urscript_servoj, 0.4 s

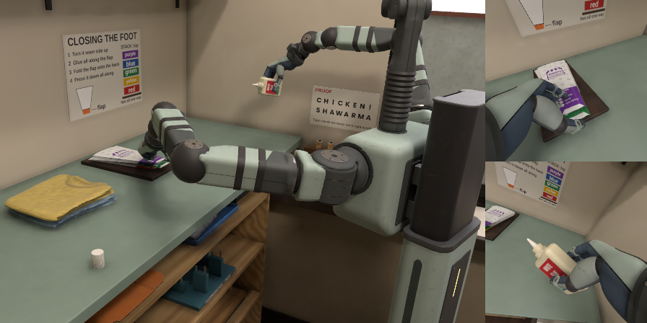R joints 158 19 23 86 13 -37 3, 582 -142 1034, -1 41 -91, 100 -1 -1, 23, tips 13 17 105, 18 54 106, 3 53 105, -11 52 103. L joints 98 54 94 82 53 4 -27, 648 258 853, 18 -60 -78, -93 -37 6, 32, tips 13 -9 104, 13 -70 105, 5 -37 62, -8 -34 56. Torso joints 534. Base. Camera -433 990 1331, 66 -66 -35, -70 -72 4
servoj([2.7626, 0.3385, 0.3957, 1.4968, 0.2198, -0.6414, 0.0548]) # right
rq_move(181) # right
set_thumb([0.013, 0.017, 0.105]) # right
set_index([0.018, 0.054, 0.106]) # right
set_middle([0.003, 0.053, 0.105]) # right
set_ring([-0.011, 0.052, 0.103]) # right
servoj([1.7046, 0.9421, 1.6485, 1.4227, 0.9250, 0.0658, -0.4729]) # left
rq_move(153) # left
set_thumb([0.013, -0.009, 0.104]) # left
set_index([0.013, -0.070, 0.105]) # left
set_middle([0.005, -0.037, 0.062]) # left
set_ring([-0.008, -0.034, 0.056]) # left
set_torso([0.534])
set_base([0.000, 0.000, 0.0000])

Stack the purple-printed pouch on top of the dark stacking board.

servoj([2.7634, 0.3393, 0.3954, 1.4967, 0.2197, -0.6424, 0.0546]) # right
rq_move(229) # right
set_thumb([0.013, 0.033, 0.102]) # right
set_index([0.017, 0.045, 0.103]) # right
set_middle([0.004, 0.048, 0.104]) # right
set_ring([-0.010, 0.049, 0.102]) # right
servoj([1.7790, 0.9500, 1.6557, 1.4522, 0.9504, 0.0873, -0.4677]) # left
rq_move(133) # left
set_thumb([0.013, -0.003, 0.104]) # left
set_index([0.013, -0.075, 0.105]) # left
set_middle([0.005, -0.037, 0.061]) # left
set_base([0.000, 0.000, -0.0001])
